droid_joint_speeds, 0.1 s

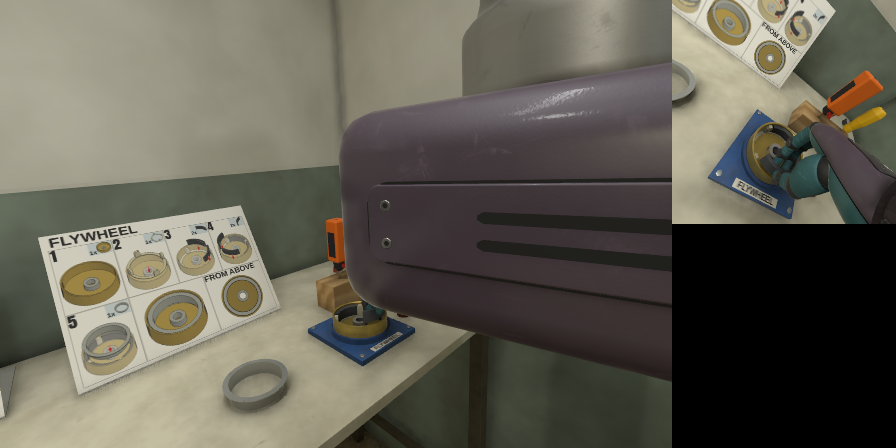R joints 99 89 46 116 15 -30 -99, 370 -248 78, 2 -1 -100, 97 -25 3, 3, tips 15 37 124, 24 55 126, 7 55 126, -10 43 56, -22 41 51. Torso joints 881. Base. Camera 56 274 374, 60 -78 -20, -80 -60 -7

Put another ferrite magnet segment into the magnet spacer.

[-0.01, 0.05, -0.02, -0.03, -0.04, -0.02, 0.01, 1.00, 0.000, 0.000, 0.000, 0.000, 0.000, 0.000, 0.000, 0.000, 0.000, 0.000, 0.000, 0.000, 0.000, 0.000, 0.000, 0.000, 0.000, 0.000, 0.00]
